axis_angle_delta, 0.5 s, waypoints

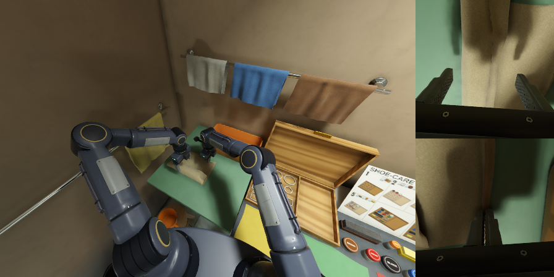R 555 153 16, 1 1 -100, 97 -26 0, 2. L 470 280 57, 1 0 -100, 96 -26 1, 90. Base. Head 15 45. Camera 52 23 735, 68 18 -71, 26 -97 0

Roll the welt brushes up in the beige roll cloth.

right position: 0.0 0.0 0.0; rotation: 0.77 0.63 -0.07 0.1; gripper: 0.4
left position: -0.6 -0.1 -3.2; rotation: 0.99 -0.15 0.03 0.2
base: 0.0 0.0 0.0
head: 0.2 0.0
